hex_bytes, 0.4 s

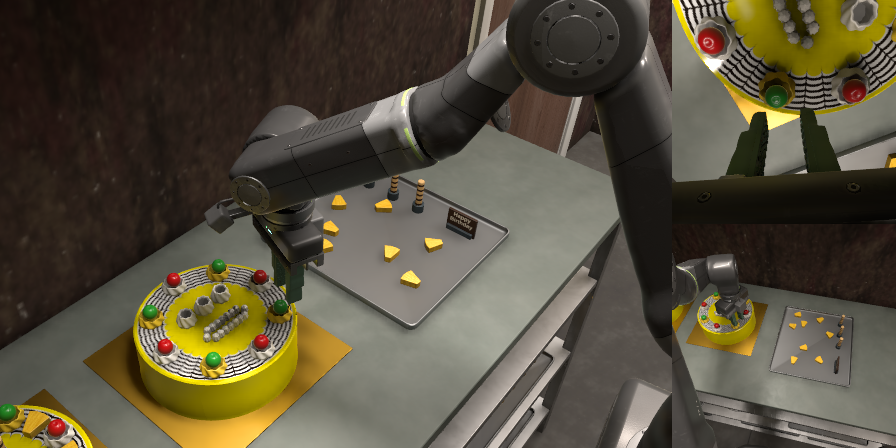R -41 688 692, 0 100 0, -50 0 87, 25. Base. Camera 813, 2 64 77, 100 -3 0

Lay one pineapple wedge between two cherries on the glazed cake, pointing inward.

44B988870804806B4AA91800800800
